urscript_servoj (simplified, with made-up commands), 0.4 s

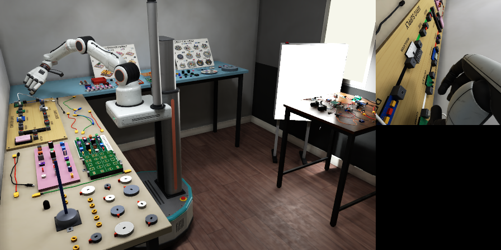R joints 60 60 53 -91 -108 51, 588 -488 936, 62 1 -78, 17 98 14, 14, tips 24 42 154, 24 92 157, 9 61 105, -14 57 93, -31 56 83. Torso joints 529. Base. Camera 517 1708 1516, -41 -83 -39, -89 45 -2
servoj([1.0447, 1.0518, 0.9183, -1.5851, -1.8882, 0.8973])
rq_move(230)
set_thumb([0.024, 0.042, 0.154])
set_index([0.024, 0.092, 0.157])
set_middle([0.009, 0.061, 0.105])
set_ring([-0.014, 0.057, 0.093])
set_little([-0.031, 0.056, 0.083])
set_torso([0.529])
set_base([0.000, 0.000, 0.0000])

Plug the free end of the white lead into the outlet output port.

servoj([1.0533, 0.9882, 0.9315, -1.6914, -1.9110, 1.2298])
rq_move(229)
set_index([0.024, 0.092, 0.156])
set_middle([0.009, 0.062, 0.106])
set_ring([-0.014, 0.057, 0.094])
set_little([-0.030, 0.055, 0.085])
